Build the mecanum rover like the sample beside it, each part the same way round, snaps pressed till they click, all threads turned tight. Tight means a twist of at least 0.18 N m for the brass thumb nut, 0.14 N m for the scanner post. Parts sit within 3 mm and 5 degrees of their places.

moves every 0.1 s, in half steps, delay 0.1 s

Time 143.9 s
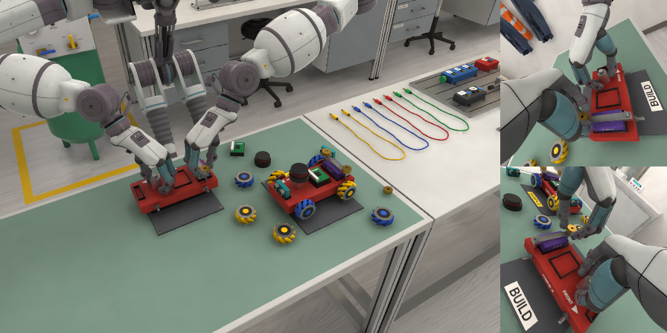C540 R434673448501600500586500448028t522535652i533584654m509584654e300594482 L465665454498600496569504572017t523460653i533424654m509422654e570575541

L502502494502546502500e492496492
L500502492502546502500e494520492
L500502492500546500500e496546494
L500502494500548500500e494560494
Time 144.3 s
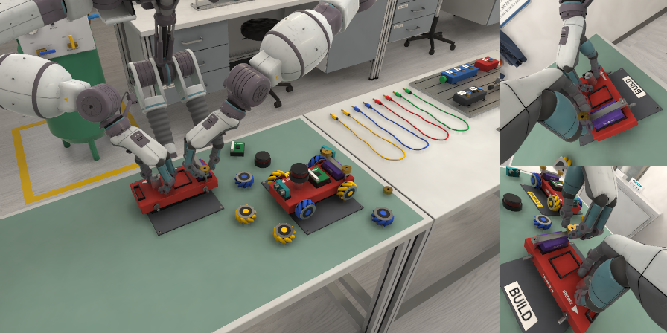C540 R434673448501600500586500448028t522535652i533584654m509584654e300594482 L465665454497600498589504545016t523460653i533424654m509422654e569579540

L498500494500548502500
L498502494502560502500
L498502494502576500500e457554459
L498502494500588500500t497488496
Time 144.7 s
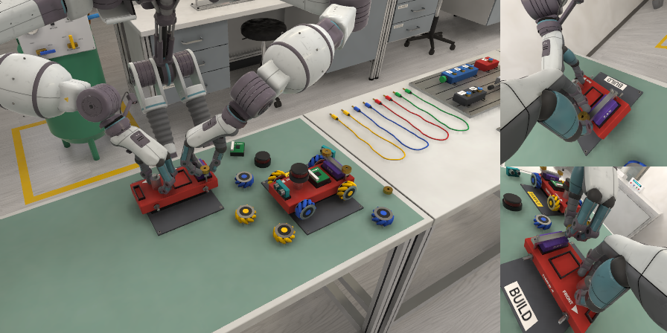C540 R434673448500600500586500448028t522535652i533583654m509584654e300594482 L466665454495600499600505502016t523460653i533423654m509422654e564591535

L496502494500598500500e420524429
L496500494502606500500
L496500494502610498500e393496417
L494502496502612498500
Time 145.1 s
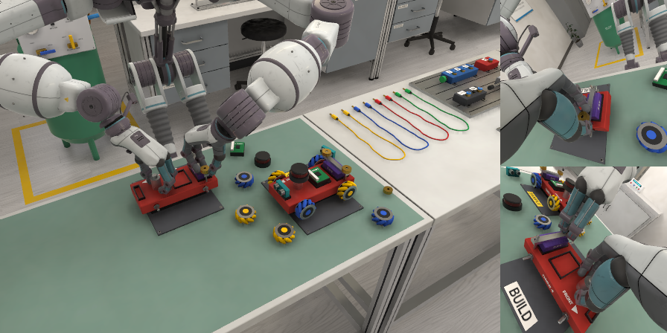C540 R434673448500600500586500448028t522535652i533583654m509584654e300594482 L466665453495600502574505433017t522460653i533424654m509421654e546595520

L494500496500612496500e394478433
L494500496500598496500
L496500498502556496500
hold
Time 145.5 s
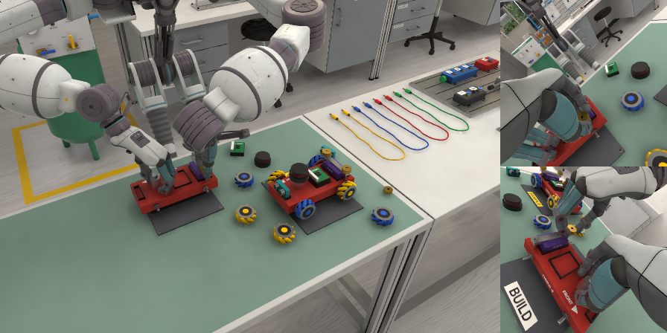C540 R434673448501600500586500449028t522535652i533584654m509584654e300594482 L465665453498600504518504402017t522460653i533424654m509422654e530592510

L498500500
hold
Lt499492498i500502500m500504499
L498500500500494500500t500498500i500501500m500501500
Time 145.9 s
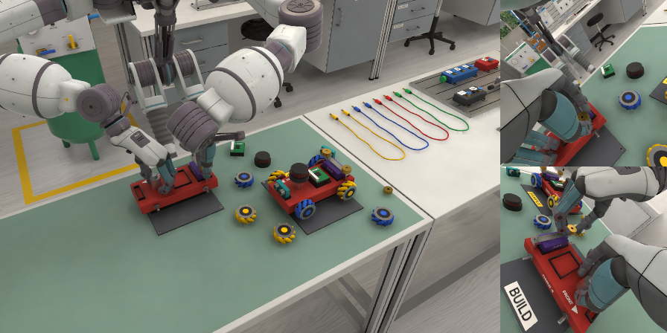C540 R434673448500600500586500449028t522535652i533583654m509584654e300594482 L465665453499600504518504402017t522460653i533424654m509422654e529592510

L498500500500478500500t500501500i500499500m500499500e516498507
L498500500500440500500
L500502500500408500500i500498500m500499500e579514545
L504502500502394502500t500500499m500498500
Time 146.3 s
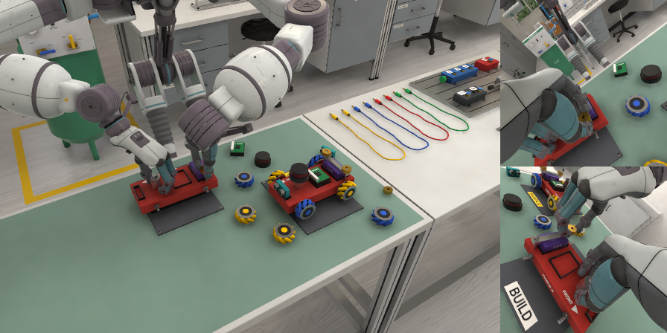C540 R434673448501600500586500449028t522535652i533584654m509584654e300594482 L465665453499600503555503416021t521463653i533422654m509421654e539593515

L504500500500392504500t501502500i500496500m500496500e604508573
L502502500500392504500t500507500i500494500m500494500
L500500500500394502500t500507500i500494500e596486579
L500502500500402504500t500505500
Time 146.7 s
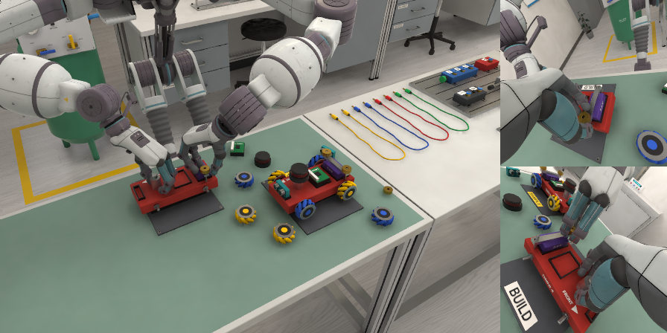C540 R434673448501600500586500449028t522535652i533583654m509584654e300594482 L465665453497600502598503480032t522468653i534417654m509415654e559593530

L500498498498410504500i500498500e566456560
L500500500498424504500
L500500500498442502500
L500504498498452502500e512440512
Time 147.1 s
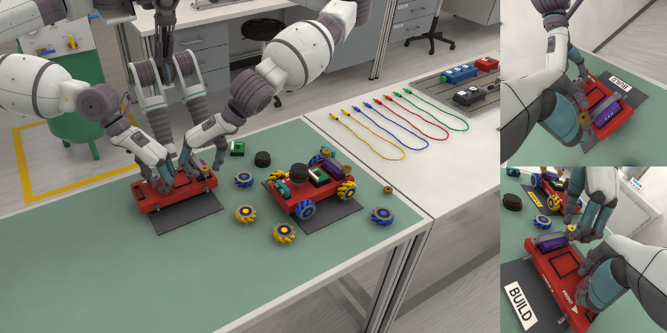C540 R434673448501600500586500449028t522535652i533583654m509584654e300594482 L465665454496600499593504536035t522470653i534415654m509414654e568583539

L500502496498454500500
L500500498498456500500
L498502502500458500500e496456500
L498502500500458500500e508504508
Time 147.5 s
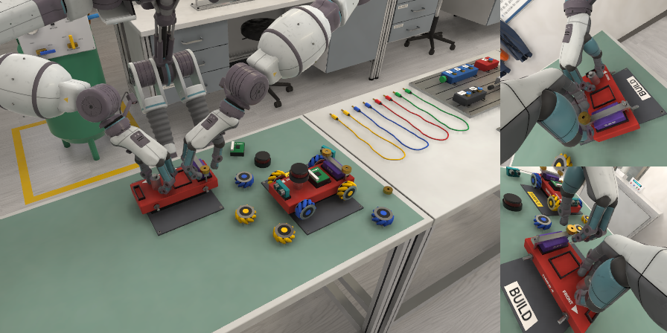C540 R434673448501600500586500449028t522535652i533584654m509584654e300594482 L465665454497600497577504564035t522470653i534415654m509414654e568569539

L500504498500458500500e514538512
L502502496500458502500
L500500496500456500500
L498502498500446498500
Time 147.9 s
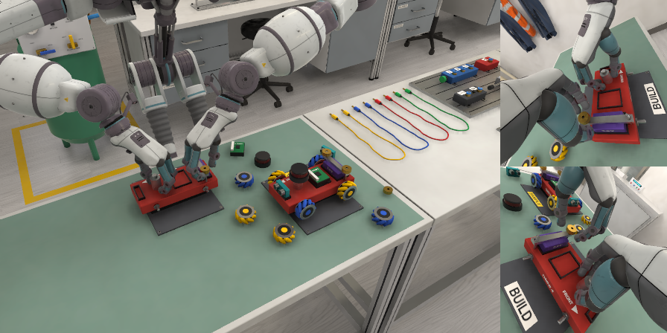C540 R434673448500600500586500449028t522535652i533583654m509584654e300594482 L465665454497600497553504585035t522470653i534415654m509414654e570577541

L498502498500430498500e488556488
L498502498498418500500
L498502496498408500500e455550455
L496502496500398498500
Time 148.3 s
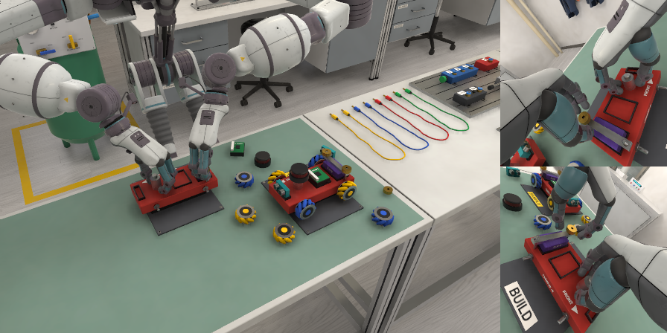C540 R434673448500600500586500448028t522535652i533583654m509584654e300594482 L465665453498600495497505600035t522470653i534415654m509414654e566589537

L496502496502392496500e414540423
L496504498502402496500
L496502498502440496500
L498504500
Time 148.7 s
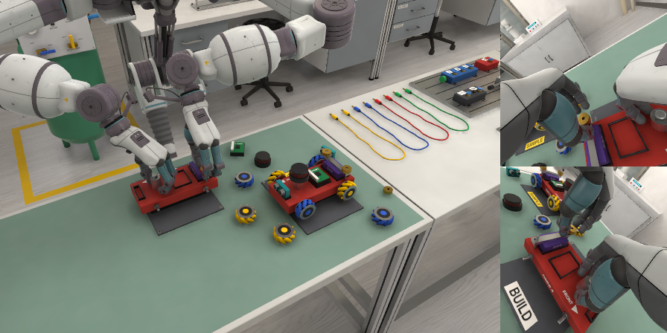C540 R434673448501600500586500449028t522535652i533584654m509584654e300594482 L464665453501600496437504578035t522470653i534415654m509414654e552598525

hold
hold
L500502498500500498500
Li500498500
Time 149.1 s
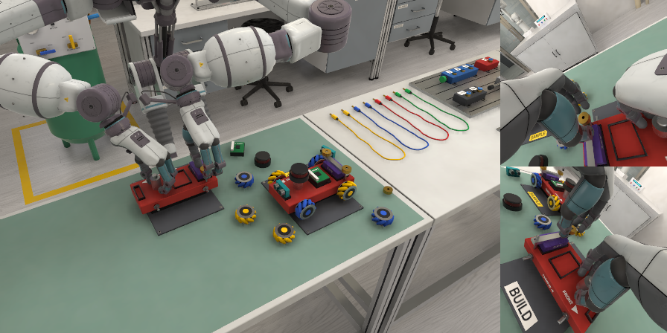C540 R434673448501600500586500449028t522535652i533583654m509584654e300594482 L465665453502600496436505577035t522470653i534415654m509414654e551598524

Lt500496500i500502500m500503500
Lt500493500i500506500m500507500
Lt500490500i500510500m500510500e500492498
L500504498502502500500t499491500i500510500m500506500
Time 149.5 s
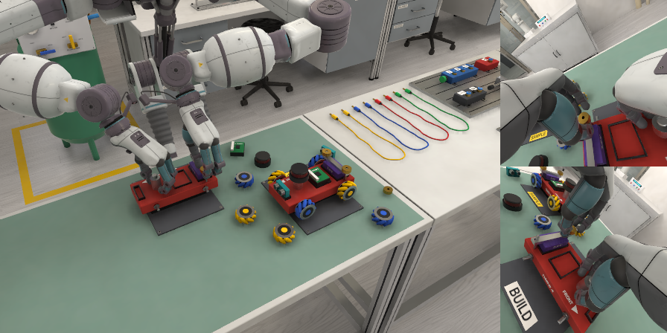C540 R434673448500600500586500449028t522535652i533583654m509584654e300594482 L465665453503600496436505577024t522464653i534420654m509420654e551597524

Lt500498500i500499500m500501500
L502502496500502500500t500494498i499499500m500501499
L502504496500528500500t501488496i499501498m499504497
L502504498500570500500t501490497m499503498e561470546
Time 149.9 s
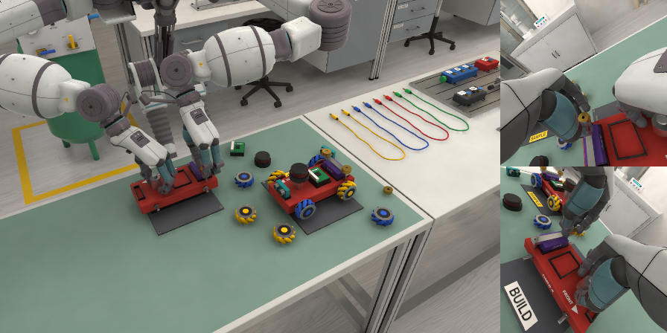C540 R434673448501600500586500449028t522535652i533584654m509584654e300594482 L465665453503600496443505582019t522462653i533422654m509423654e553596525

L504502498500598502500t501490497i500503499m500503499e584458569
L504502498500608502500t500490497m500504499e580458573
L504502496500602502500t499489497i500504500m500505499e566458564
L502502496500592504500t498489497m500506498e547450547
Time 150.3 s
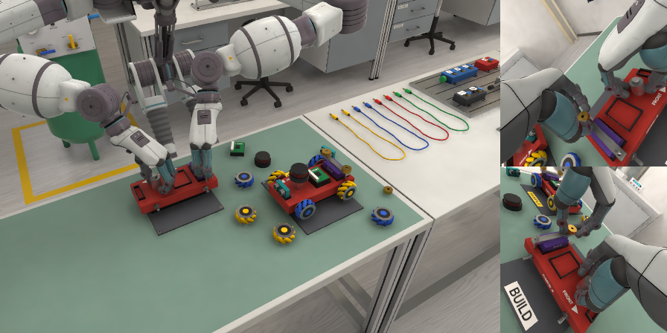C540 R434673448500600500586500448028t522535652i533583654m509584654e300594482 L465665454501600496513504599017t524460652i533422654m509422653e567586538

L502502496500582504500
L502502496500566504500t499488497i499504499m500507498
L500502496500552504500t499488497i499504499e496446498
L500502496500544502500e482430485
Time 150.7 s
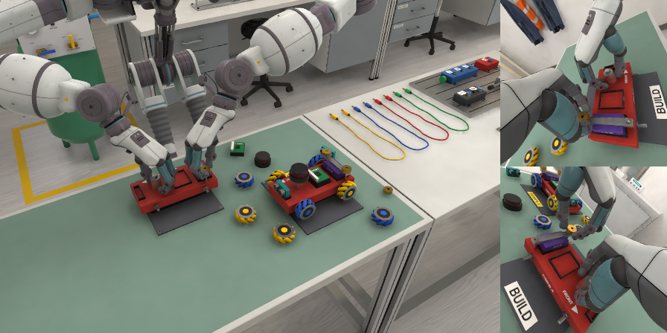C540 R434673448500600500586500448028t522535652i533583654m509584654e300594482 L465665454498600496559504581017t522460652i533423654m509423654e570575541

L500502496500540502500
L500502496502540502500e486468488
L502502494502542500500e490496490
L500502494500542500500
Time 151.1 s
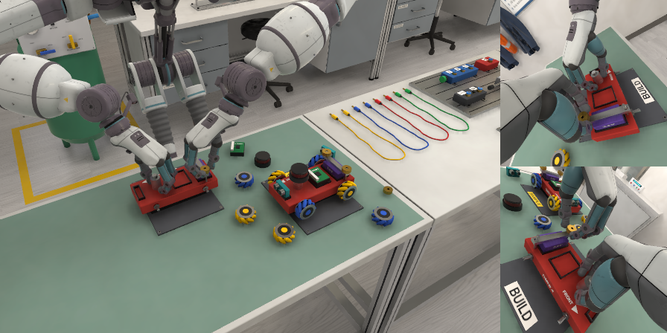C540 R434673448500600500586500448028t522535652i533584654m509584654e300594482 L465665454497600497581504559016t522460653i533423654m509423654e567567538

L500502494500544502500
L500504496502544502500
L500502496502544500500e494564492
L498502496500554500500e481558479
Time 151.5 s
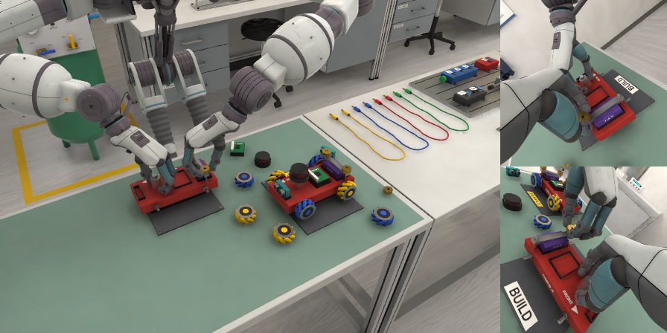C540 R434673448500600500586500448028t522535652i533583654m509584654e300594482 L465665454496600498595505530016t522461653i533424654m509423654e568581538

L498502496500572500500
L500502496502586500500e446552450
L498502496502598500500
L496502496502606498500e406516421
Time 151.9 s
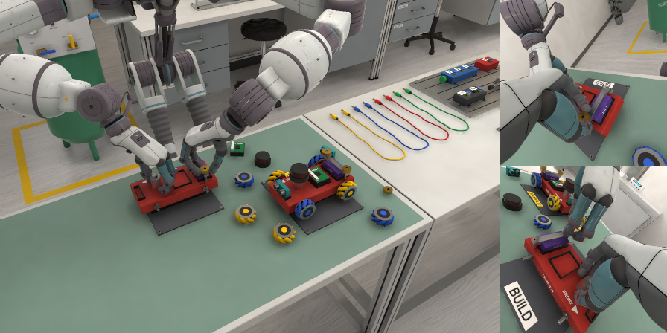C540 R434673448500600500586500448028t522535652i533583654m509584654e300594482 L466665453495600500595505470017t522460653i533423654m509423654e558592529

L496502496502608498500
L496502496502610496500e390490423
L496502498500612496500
L496502498500604496500e404478443
